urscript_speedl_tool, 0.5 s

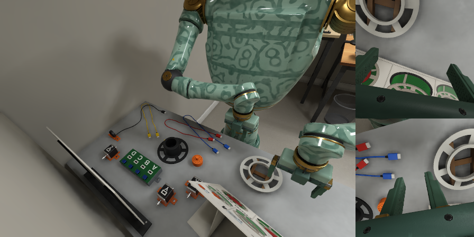R 181 560 452, 2 100 0, 79 -1 -62, 32. L 285 547 241, 0 100 0, 80 0 -60, 110. Base. Camera 697, -9 68 72, 99 13 0

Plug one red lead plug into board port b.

speedl(in_tool([-0.008, -0.130, 0.007, -0.52, 0.36, 0.79]), a=5) # right
rq_move(180) # right
speedl(in_tool([0.000, 0.000, 0.000, 0.00, 0.00, 0.00]), a=5) # left
rq_move(0) # left
set_base([0.000, 0.000, 0.000])
